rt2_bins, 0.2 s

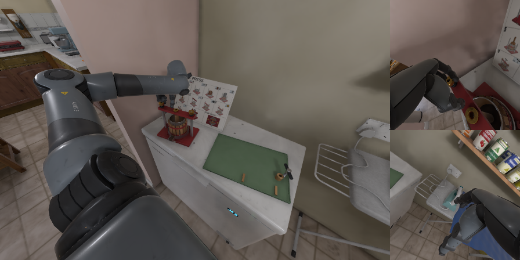R 468 -413 364, 0 0 -100, 100 0 0, 96, tips 17 -13 122, 29 106 123, 6 107 125, -18 107 121. L 476 583 206, -2 0 -100, 13 -99 0, 26, tips 17 -17 124, 26 -77 125, 6 -44 75, -13 -40 67. Base. Head 42 43. Camera 113 56 594, 54 48 -69, 67 -75 0

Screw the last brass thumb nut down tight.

0 128 128 128 128 128 128 0 128 128 128 128 128 128 128 128 128 128 128 128 115 120 128 127 125 128 187 128 128 128 128 128 128 128 128 128 128 128 128 128 128 128 128 128
